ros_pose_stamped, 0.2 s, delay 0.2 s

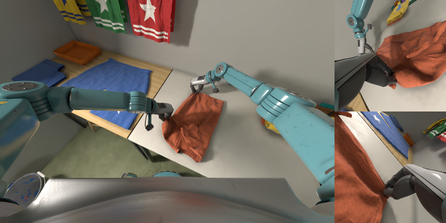R 639 -179 807, 10 -5 -99, 44 90 0, 0, tips 16 37 125, 21 51 126, 4 47 126. L 423 7 835, 1 -1 -100, -52 85 -2, 0, tips 15 -38 125, 22 -52 126, 2 -50 125. Base. Head 0 57. Camera 139 0 1346, 54 0 -84, 0 -100 0
right_pose: {position: {x: 0.6389, y: -0.1790, z: 0.8067}, orientation: {x: 0.228, y: 0.972, z: -0.012, w: 0.053}}
right_gripper: {position: 0.0000}
right_thumb: {thumb_x: 0.0158, thumb_y: 0.0370, thumb_z: 0.1250}
right_index: {index_x: 0.0215, index_y: 0.0508, index_z: 0.1258}
right_middle: {middle_x: 0.0045, middle_y: 0.0474, middle_z: 0.1260}
left_pose: {position: {x: 0.4231, y: 0.0073, z: 0.8345}, orientation: {x: -0.270, y: 0.963, z: -0.008, w: 0.004}}
left_gripper: {position: 0.0000}
left_thumb: {thumb_x: 0.0152, thumb_y: -0.0385, thumb_z: 0.1254}
left_index: {index_x: 0.0218, index_y: -0.0518, index_z: 0.1261}
left_middle: {middle_x: 0.0017, middle_y: -0.0496, middle_z: 0.1249}
base: {forward: 0.0000, left: 0.0000, turn_left: 0.000}
head: {pan: 0.000, tilt: 1.000}

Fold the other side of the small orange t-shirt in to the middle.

right_pose: {position: {x: 0.6368, y: -0.1826, z: 0.8152}, orientation: {x: 0.227, y: 0.972, z: -0.012, w: 0.052}}
right_thumb: {thumb_x: 0.0191, thumb_y: 0.0727, thumb_z: 0.1075}
right_index: {index_x: 0.0185, index_y: 0.0280, index_z: 0.1141}
right_middle: {middle_x: 0.0054, middle_y: 0.0348, middle_z: 0.1186}
left_pose: {position: {x: 0.4120, y: -0.0199, z: 0.8544}, orientation: {x: -0.301, y: 0.953, z: -0.016, w: 0.005}}
left_gripper: {position: 0.0005}
left_thumb: {thumb_x: 0.0197, thumb_y: -0.0762, thumb_z: 0.1065}
left_index: {index_x: 0.0181, index_y: -0.0261, index_z: 0.1129}
left_middle: {middle_x: 0.0046, middle_y: -0.0398, middle_z: 0.1195}
head: {pan: -0.003, tilt: 1.000}
